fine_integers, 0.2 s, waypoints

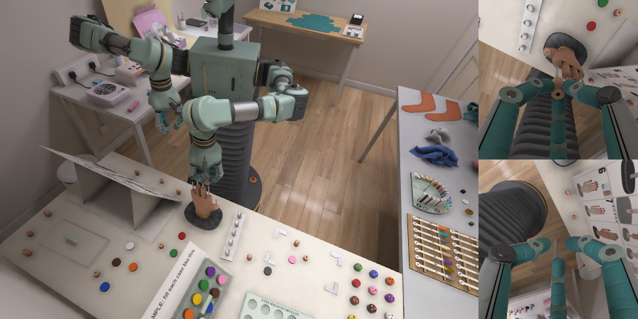R 425 -109 321, -1 0 -100, 32 -95 0, 23, tips 0 -19 146, 17 9 146, -17 10 146. L 568 54 265, 0 0 -100, 70 -72 0, 13, tips 0 14 147, 12 -7 147, -13 -7 146. Base. Camera 1009 195 844, -68 -7 -73, -16 99 6
42504,-10915,32120,30979,5022,-103,2290,0,-1912,14647,1690,930,14645,-1711,1024,14620,56819,5431,26488,29087,11856,-19,1265,0,1426,14658,1245,-690,14651,-1258,-717,14640,0,0,0

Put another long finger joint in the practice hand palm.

42452,-10877,32180,30966,5021,-105,2252,0,-1873,14647,1632,970,14559,-1709,1025,14614,56666,5605,25766,28955,11809,-31,0,0,532,14243,205,-116,14093,-248,-43,14049,-76,-37,-9
